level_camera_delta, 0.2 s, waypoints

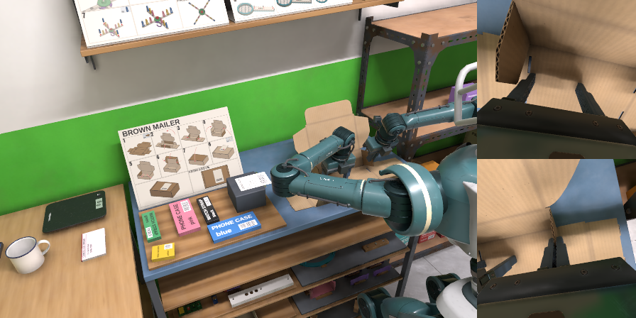R 447 788 1157, -13 90 41, 95 -1 32, 3. L 295 834 1084, -4 99 14, 96 0 29, 79. Base. Camera 1630, -5 54 84, 100 8 0

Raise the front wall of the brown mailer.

R502520485503499501501 L498511500499499501501 B500500500
